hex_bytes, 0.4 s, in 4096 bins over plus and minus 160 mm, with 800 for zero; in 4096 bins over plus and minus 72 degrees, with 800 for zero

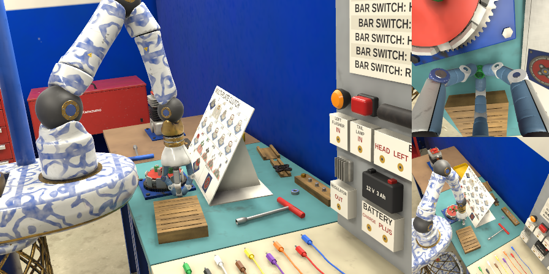R -125 534 1273, 0 100 -1, 87 0 -48, 11, tips 0 -15 146, 11 6 146, -12 7 146. Base. Camera 1355, -2 28 96, 100 9 0

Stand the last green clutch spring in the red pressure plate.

81F7B96DD801800832FFF800800800800800800800800800800800800
